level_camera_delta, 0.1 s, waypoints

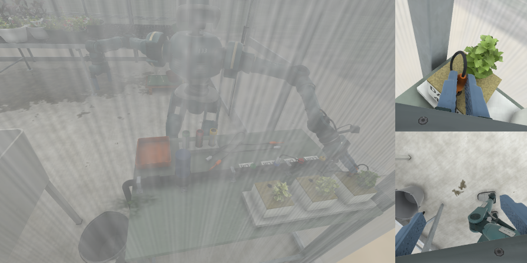R -535 513 1041, 0 100 0, 24 0 97, 110. L 623 519 452, 59 51 -63, -73 1 -68, 13. Base. Camera 644, 4 63 77, 100 -6 0

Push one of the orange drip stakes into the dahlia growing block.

R499501500500499501500 L497487501499480499487 B500500500
